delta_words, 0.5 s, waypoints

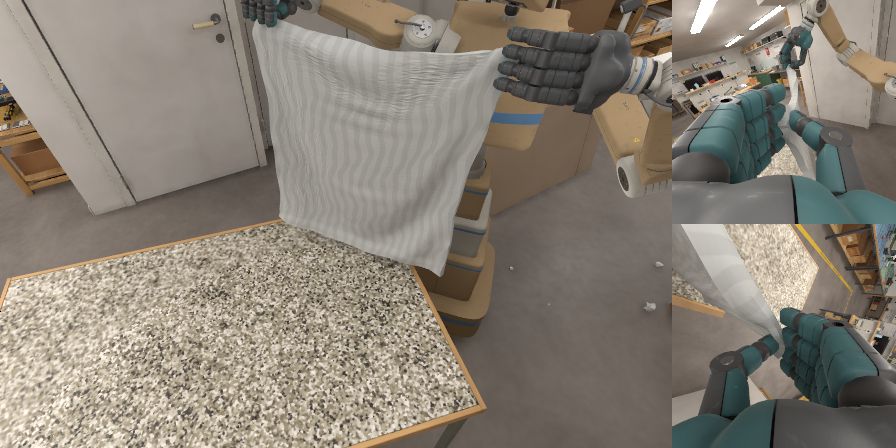R -174 327 953, -47 73 -49, -52 -68 -51, 0, tips 0 -20 180, 43 5 184, 14 5 184, -14 5 184, -43 5 184. L 321 338 710, -92 1 38, 37 27 89, 0, tips 0 16 181, 43 -8 184, 14 -8 184, -14 -8 184, -43 -8 184. Camera 1049, -2 74 68, 100 3 0

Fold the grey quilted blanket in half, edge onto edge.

R left 54 down 41 near 73 ccw 8 tipleft 1t500509497i500496498m500496498r500496498l500496498 L left 54 down 38 near 74 tipaway 2 ccw 4 tipright 2t500488495i500505498m500505498r500505498l500505498
